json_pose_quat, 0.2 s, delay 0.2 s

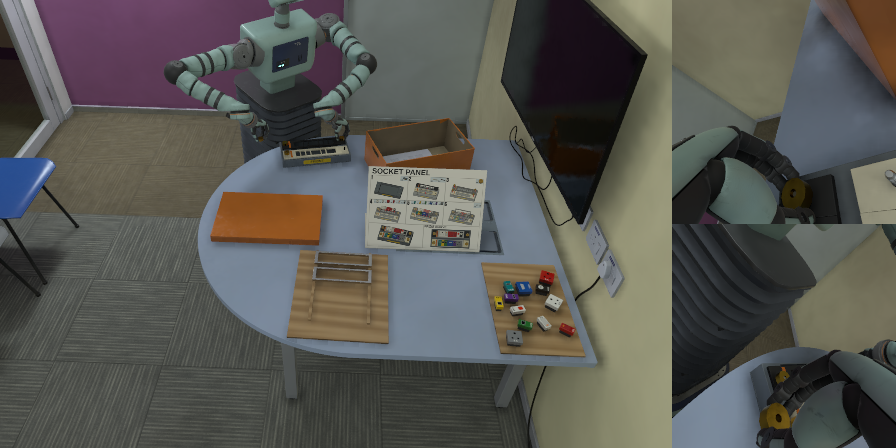R 321 -301 131, 0 0 -100, -18 98 0, 16, tips 12 24 104, 20 53 105, 5 54 105. L 429 49 60, -1 0 -100, 8 -100 0, 24, tips 13 -20 105, 20 -56 105, 6 -57 106. Base. Camera 2024 -1199 1419, -58 45 -68, 60 80 2
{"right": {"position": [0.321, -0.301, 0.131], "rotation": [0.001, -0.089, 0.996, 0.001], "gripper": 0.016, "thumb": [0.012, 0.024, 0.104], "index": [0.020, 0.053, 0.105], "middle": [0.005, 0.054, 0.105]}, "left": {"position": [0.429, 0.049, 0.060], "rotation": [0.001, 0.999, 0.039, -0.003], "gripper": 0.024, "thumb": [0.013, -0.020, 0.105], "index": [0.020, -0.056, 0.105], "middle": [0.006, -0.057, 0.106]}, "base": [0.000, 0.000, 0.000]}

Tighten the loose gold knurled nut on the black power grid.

{"right": {"gripper": 0.001, "thumb": [0.014, 0.044, 0.097], "index": [0.018, 0.043, 0.103], "middle": [0.004, 0.044, 0.101]}, "left": {"position": [0.430, 0.048, 0.061], "rotation": [-0.002, 0.898, 0.441, -0.001], "gripper": 0.038, "thumb": [0.012, -0.013, 0.104], "index": [0.020, -0.064, 0.105], "middle": [0.006, -0.064, 0.105]}}
